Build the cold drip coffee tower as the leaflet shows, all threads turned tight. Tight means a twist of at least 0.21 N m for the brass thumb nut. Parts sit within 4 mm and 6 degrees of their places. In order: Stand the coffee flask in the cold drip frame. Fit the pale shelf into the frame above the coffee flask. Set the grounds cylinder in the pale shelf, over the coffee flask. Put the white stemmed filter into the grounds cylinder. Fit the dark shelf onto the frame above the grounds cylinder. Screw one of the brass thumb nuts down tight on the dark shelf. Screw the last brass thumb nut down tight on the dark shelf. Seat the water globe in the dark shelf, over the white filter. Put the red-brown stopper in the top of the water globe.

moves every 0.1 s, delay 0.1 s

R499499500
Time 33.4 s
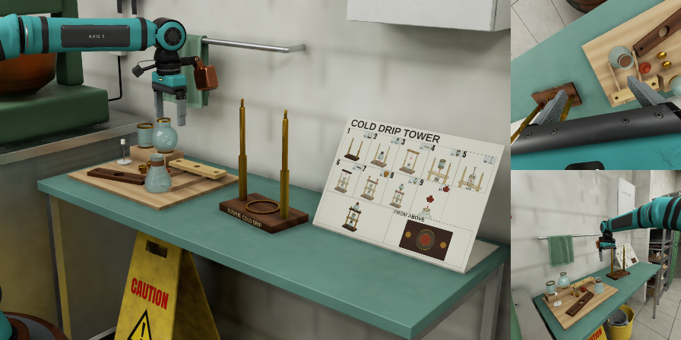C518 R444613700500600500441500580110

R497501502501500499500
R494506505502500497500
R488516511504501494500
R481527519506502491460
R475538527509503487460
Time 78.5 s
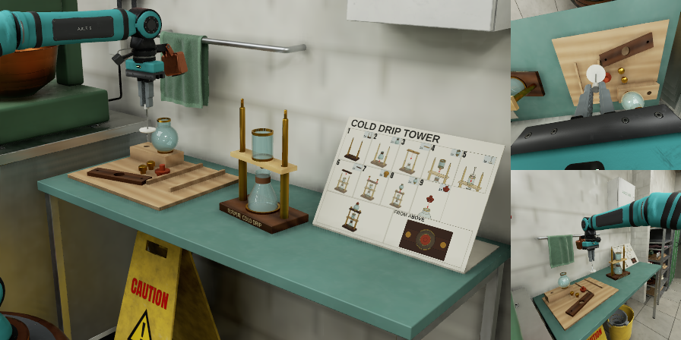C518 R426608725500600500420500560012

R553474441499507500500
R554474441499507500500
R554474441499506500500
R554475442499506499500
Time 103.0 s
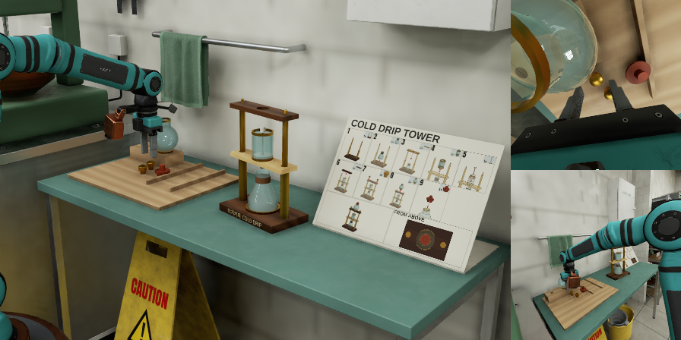C518 R417657766500600500560500420047

hold
hold
R499503499
R499508499
R499516499
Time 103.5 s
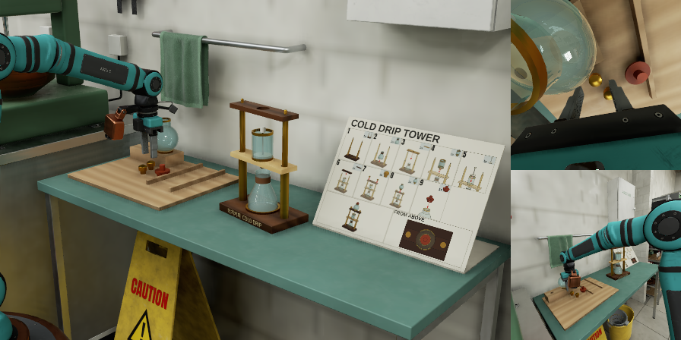C518 R418658766500600500560500420047

R499521499
R499520499
R499515499
hold
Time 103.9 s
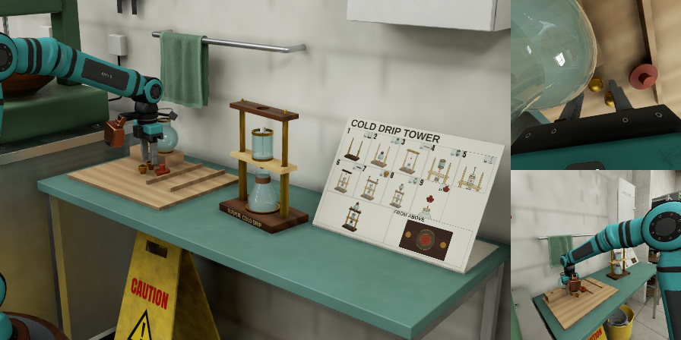C518 R417664766500600500560500420047

R500502499
R500500499
R500500499500500500460
R500499499500500500460
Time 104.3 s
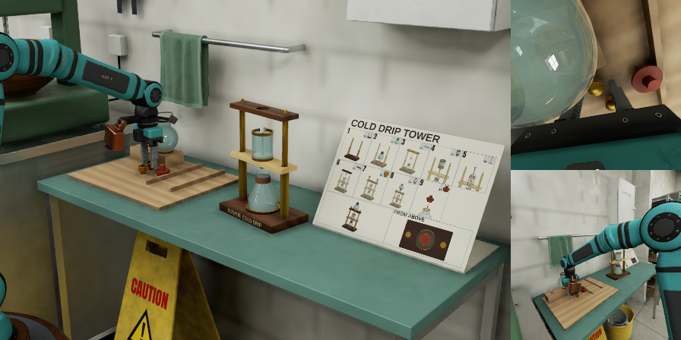C518 R417666766500600500560500420047

R499499499500500500463
hold
R499498499
R500495499
R500490499
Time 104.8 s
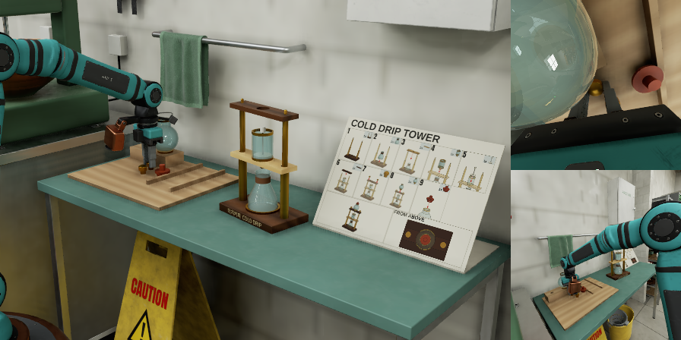C518 R417666766500600500560500420026

R500482499
R500475499
R500471499
R500472499
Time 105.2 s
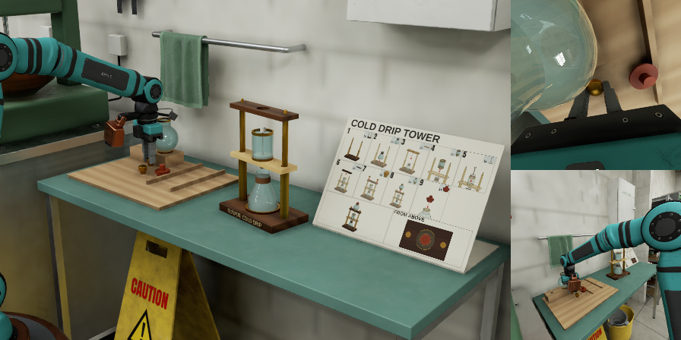C518 R417662766500600500560500420026

R499478499
R500485499
R499492499
hold
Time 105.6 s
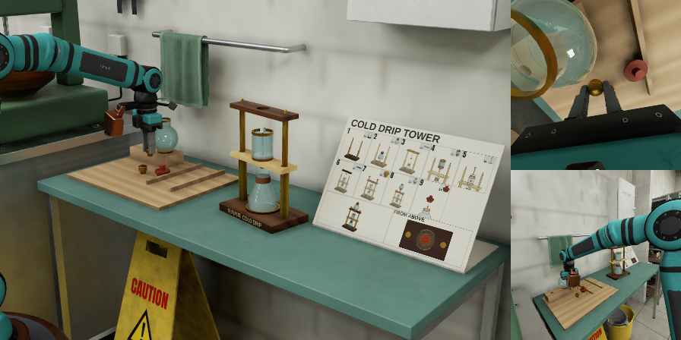C518 R417654766500600500560500420026

hold
R500498499
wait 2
R503494494500501500500
R508488487500503500500
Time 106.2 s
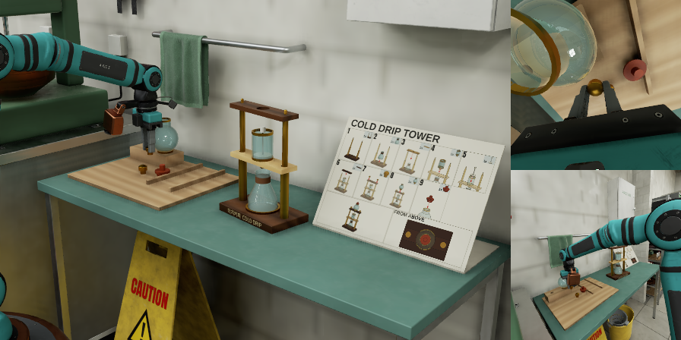C518 R417654766500600500560500420026

R518477475500506500500
R526467464500509500500
R534457454500512500500
R539452447500514500500
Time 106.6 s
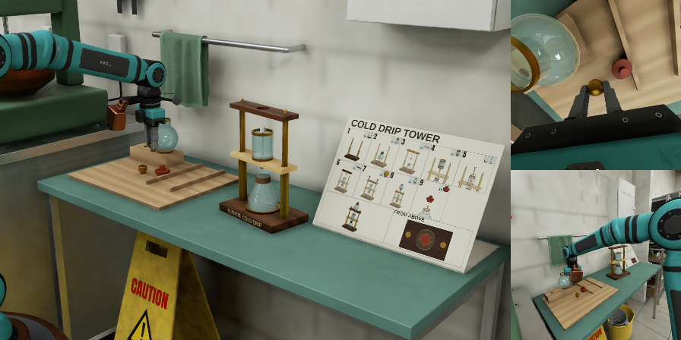C518 R422648760500600500556500417026

R542449443500515500500
R543448442500515499500
R543447442499515499500
R543447442499515499500
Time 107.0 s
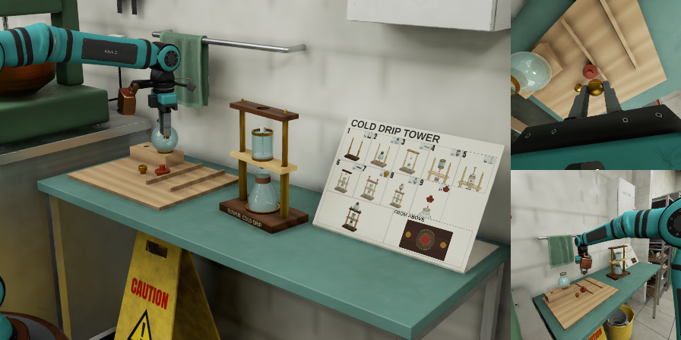C518 R436632742499600501542501409026

R543448442499515499500
R543448442500515499500
R543448442500515499500
R544448443499515500500
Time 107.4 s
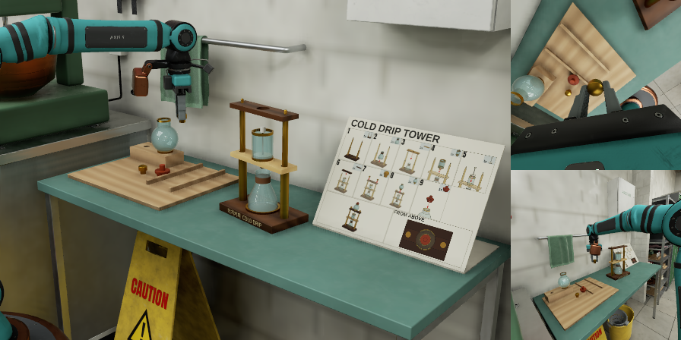C518 R450615723500600501526501403026

R547451444499515500500
R550453445499514500500
R556459449499512499500
R559466454499510499500
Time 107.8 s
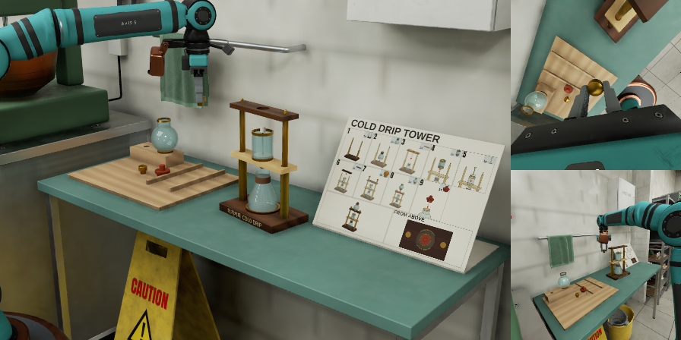C518 R466599705500600501509501400026

R559478465499507499500
R554488475
R541495485
R528498491
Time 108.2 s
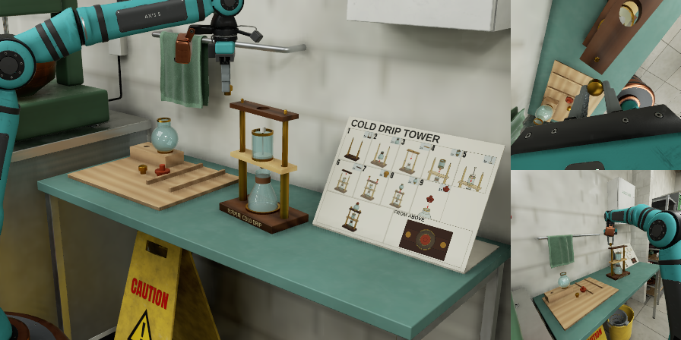C518 R485590692500600500500500400026

R514498496
hold
hold
hold
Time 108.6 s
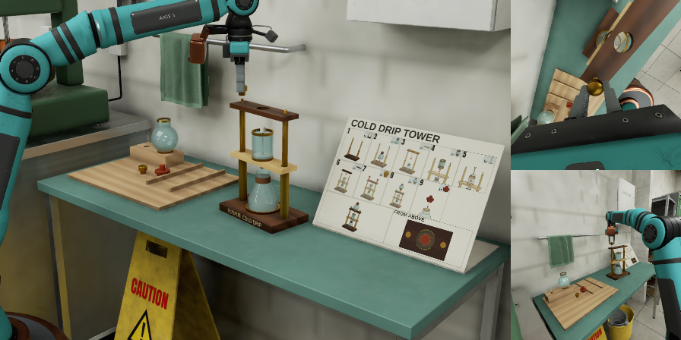C518 R493590690501600500500500400026

hold
hold
R498499501
R497499501
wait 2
R498498501
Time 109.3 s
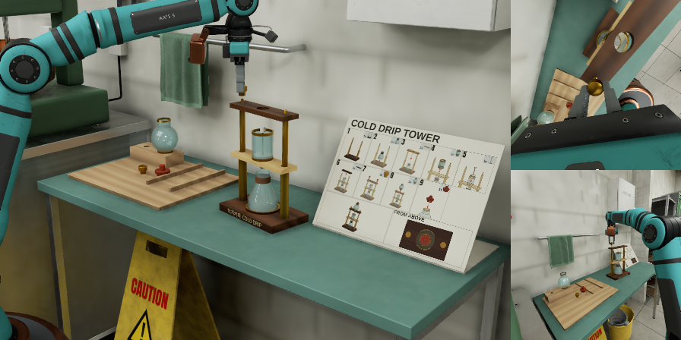C518 R493590690501600500500500400026

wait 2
R499501500
R499504500
R499507500
R498508500
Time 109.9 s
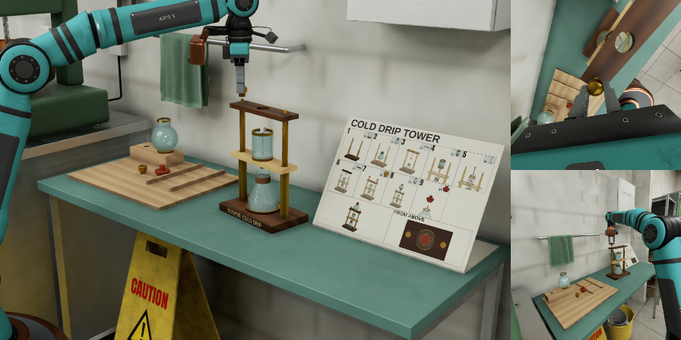C518 R493591690501600500500500400026

R498508500
R498507500
hold
hold
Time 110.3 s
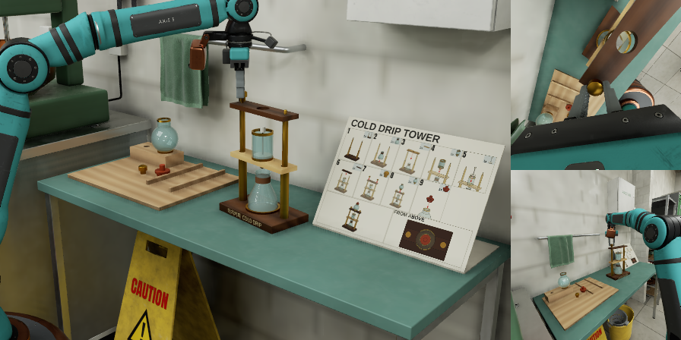C518 R493594690501600500500500400026

hold
R498500501500511500500
R498500502500523500500
R498500502501542500500
R499500502501556500500
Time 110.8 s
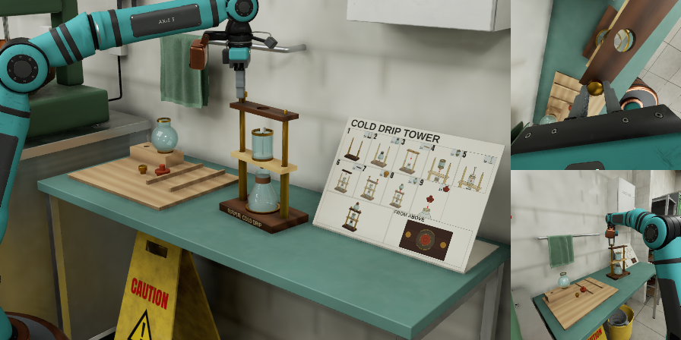C518 R493594690501600500490500401026

R499500502501566500500
R499500502501570500500
R500500502501571500500
R500500502501571500500
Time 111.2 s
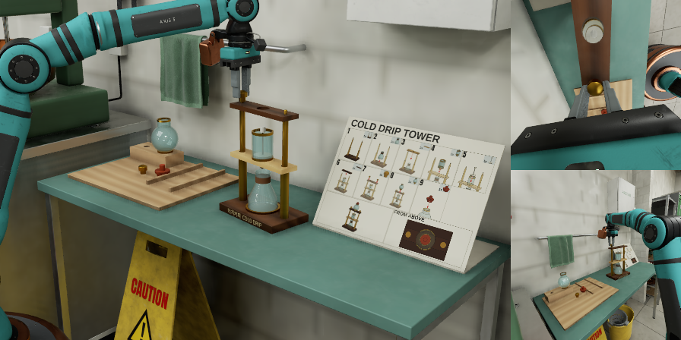C518 R493594691501600499430500429026

R500500501500571500500
R500500501500571500500
R500500500500572500500
R500500500500572499500
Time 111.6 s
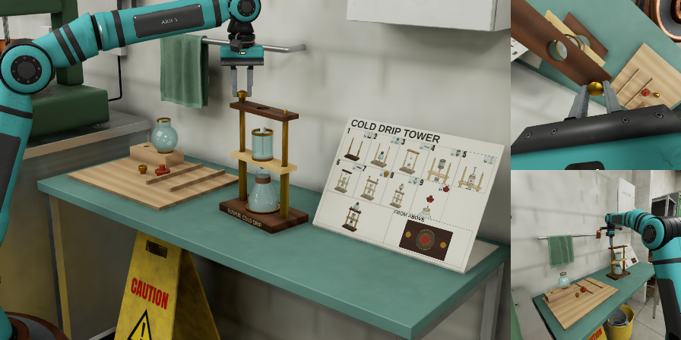C518 R494594691500600499400500502026

R500500499500572499500
R499500499500571500500
R499500499500571500500
R498500498500571500500
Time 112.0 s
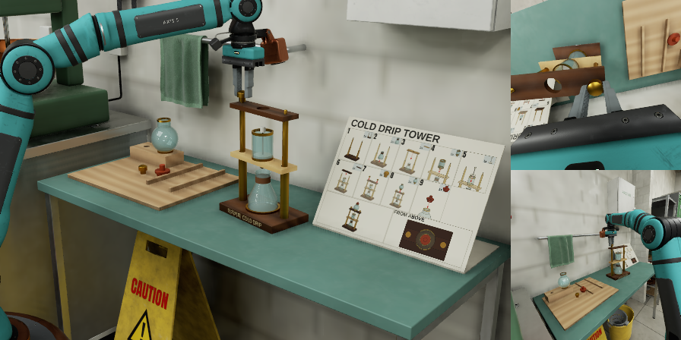C518 R494594691500600500433500575026

R498500498500572500500
R497500498500572500500
R497500498500572500500
R496500499499571500500
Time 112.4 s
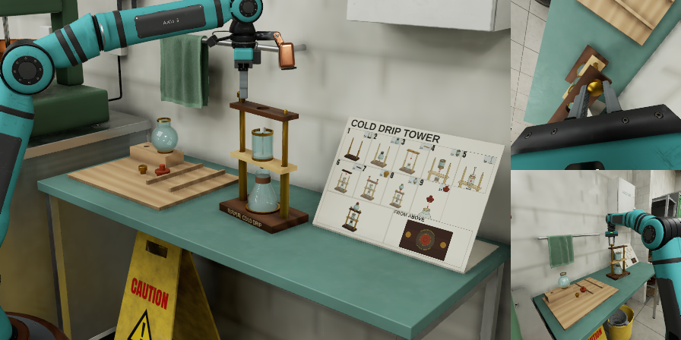C518 R495594690500600500509500600026

R496500499499571500500
R496500499500571500500
R496500500500572500500
R495500500500572501500
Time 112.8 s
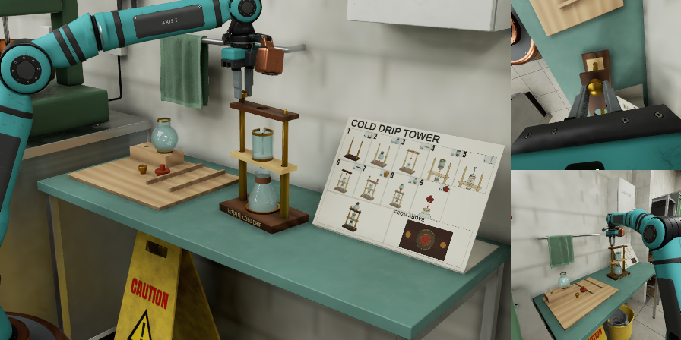C518 R494594689500600500578500562026

R495500501500571501500
R495500501500571501500
R495499502500571501500
R496499502500571501500
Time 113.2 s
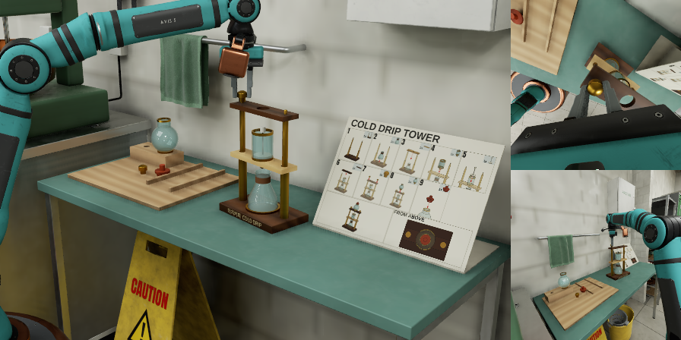C518 R494594689500600500599500486026

R496499502500564501500
R497499502500552500500
R497499502500535500500
R497499501501519500500
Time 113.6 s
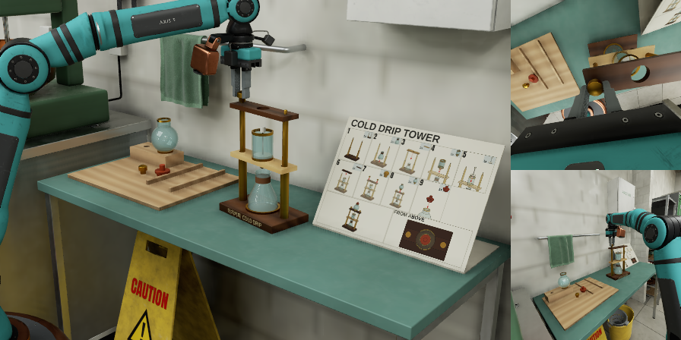C518 R493594690500600500563500422026

hold
R498499501
hold
hold
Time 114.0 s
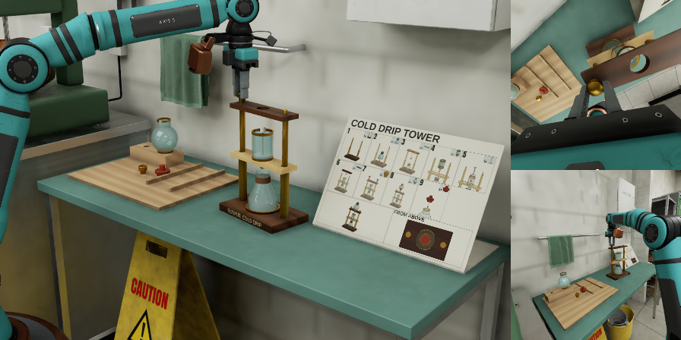C518 R493594690500600500549500413026

R498499501500483501536
R498499501500466501500
R499499501500447500500
R499499500500437500500
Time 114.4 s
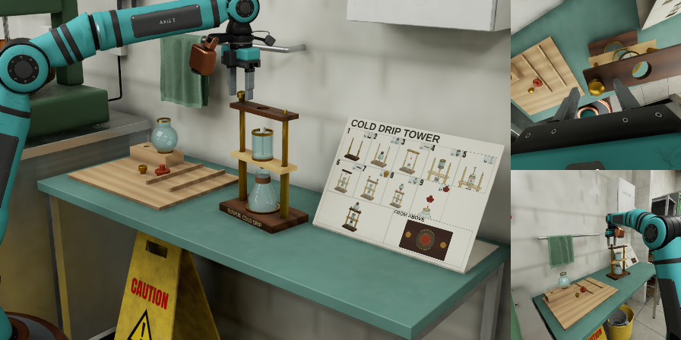C518 R493594690500600500567500426062

R498499500500432500500
R498499500500430500500
R499499501500429500500
R499498501500429499500
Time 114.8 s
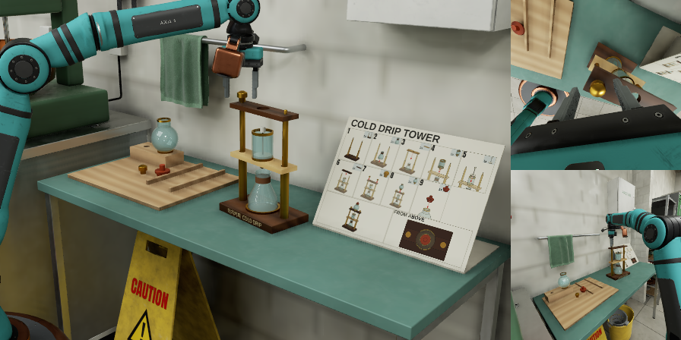C518 R493594690499600500600501494062

R499498500500429499500
R499498500500429499500
R499498500500429500500
R499499500500430500500
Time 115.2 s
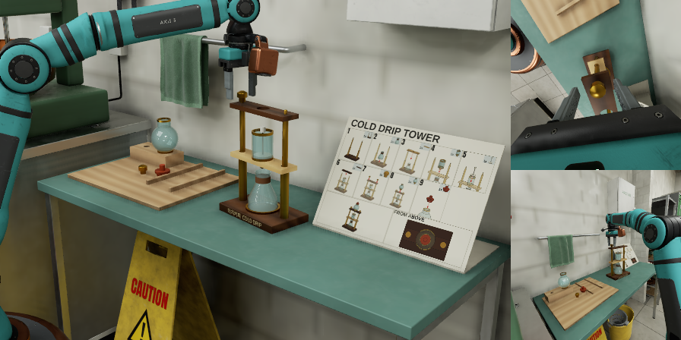C518 R493594690500600500572500569062

R499499500500430500500
R498499500500430500500
R498498500501429500500
R499498501501429500500
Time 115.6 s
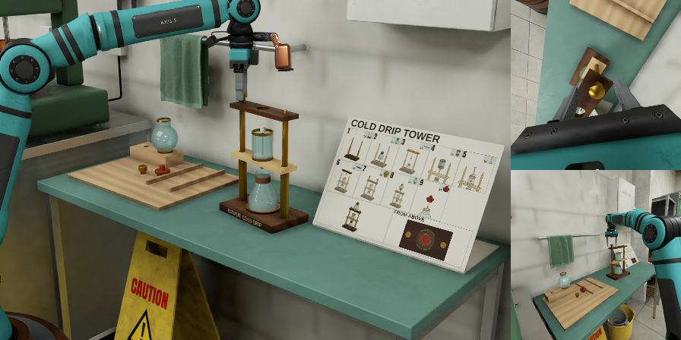C518 R493594690500600499500501600062

R499498501501429500500
R499498501500429499500
R499499500500429500500
R499499500500429500500
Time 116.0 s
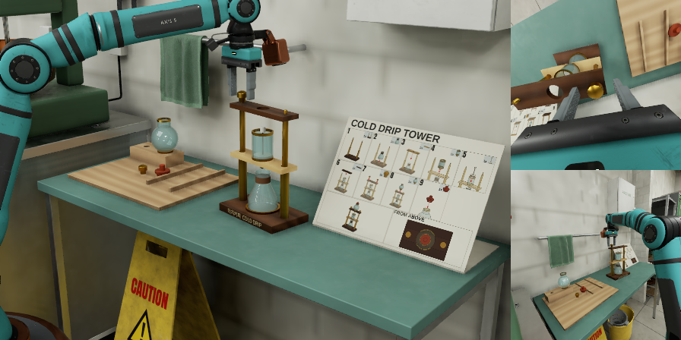C518 R493594690500600500427500568062

R499499500500430500500
R499499500500430500500
R498498500500430500500
R499498501500429500500
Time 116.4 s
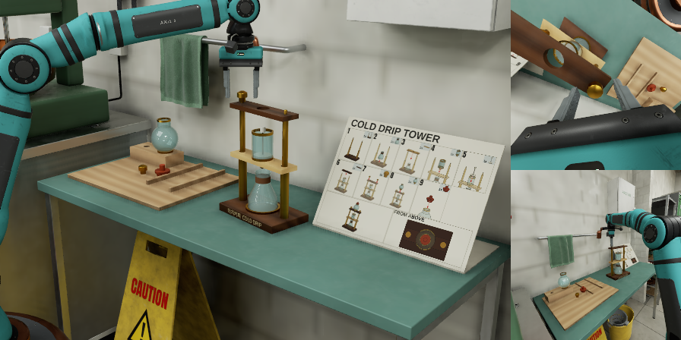C518 R493594690500600500400500494062

R499498501500429500500
R499499501500431500460
R499499500500448501460
R499499500500470501460
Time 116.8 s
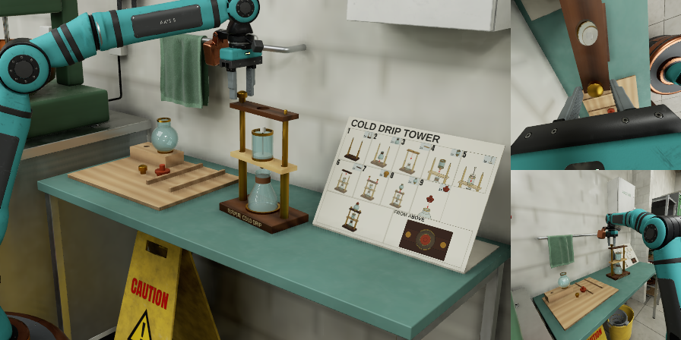C518 R493594690501600500435501424039

R499499500500488500471
R499499500500499500500
R499499500500518500500
R499499500500541500500
